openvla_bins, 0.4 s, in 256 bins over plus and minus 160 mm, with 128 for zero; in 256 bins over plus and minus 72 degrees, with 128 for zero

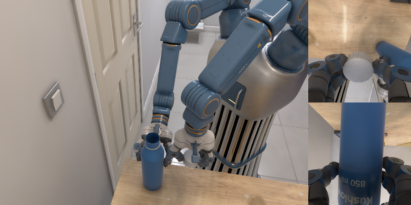R -4 182 819, -18 88 -44, 98 13 -14, 65, tips 0 -43 115, 15 44 117, -15 45 117. L 108 158 720, 0 76 65, -100 -3 3, 38, tips 0 31 115, 15 -30 117, -16 -31 117. Camera 811, 0 -76 -65

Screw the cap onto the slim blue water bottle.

128 130 129 128 128 128 112 128 128 128 128 128 128 128 128 128 94 73 107 128 128 128 51 128 128 128 128 128 128 128 128 128
